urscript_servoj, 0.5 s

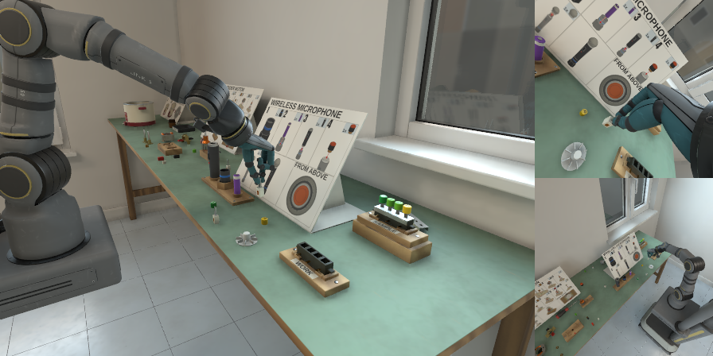R joints 32 6 0 112 42 35 -65, 473 -166 136, 7 2 -100, 100 5 7, 0, tips 13 32 105, 14 44 106, 5 38 55. Torso joints 434. Base. Camera 129 -768 379, 49 81 -33, 86 -52 -1
servoj([0.5655, 0.1007, 0.0008, 1.9584, 0.7412, 0.6064, -1.1263])
rq_move(255)
set_thumb([0.013, 0.032, 0.105])
set_index([0.014, 0.044, 0.106])
set_middle([0.005, 0.038, 0.055])
set_torso([0.434])
set_base([0.000, 0.000, 0.0000])

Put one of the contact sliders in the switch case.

servoj([0.8125, 0.4658, 0.0156, 1.6029, 0.7822, 0.6587, -1.2540])
set_thumb([0.014, 0.040, 0.103])
set_index([0.014, 0.040, 0.104])
